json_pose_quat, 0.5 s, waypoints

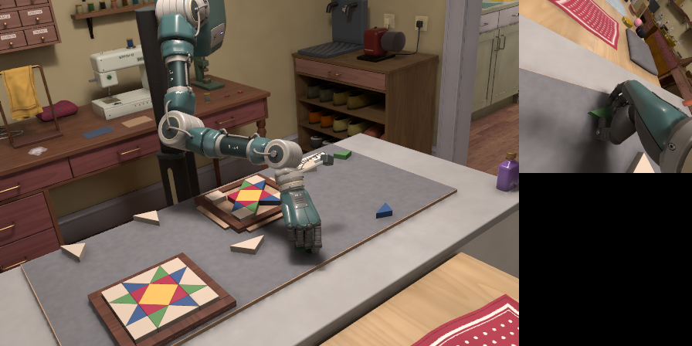R 466 -563 20, 0 1 -100, 49 -87 0, 15, tips 17 25 107, 17 67 109, 7 44 70, -10 41 62, -22 40 56. Base. Camera 631 -1502 664, -25 87 -42, 97 23 -9
{"arm": {"position": [0.466, -0.563, 0.020], "rotation": [0.003, -0.968, -0.251, -0.001], "gripper": 0.015, "thumb": [0.017, 0.025, 0.107], "index": [0.017, 0.067, 0.109], "middle": [0.007, 0.044, 0.070], "ring": [-0.010, 0.041, 0.062], "little": [-0.022, 0.040, 0.056]}, "base": [0.000, 0.000, 0.000]}

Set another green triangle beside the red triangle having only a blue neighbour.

{"arm": {"position": [0.443, -0.523, 0.054], "rotation": [0.000, -0.978, -0.208, 0.002], "gripper": 0.011, "thumb": [0.017, 0.027, 0.106], "index": [0.017, 0.063, 0.107], "little": [-0.021, 0.040, 0.056]}}
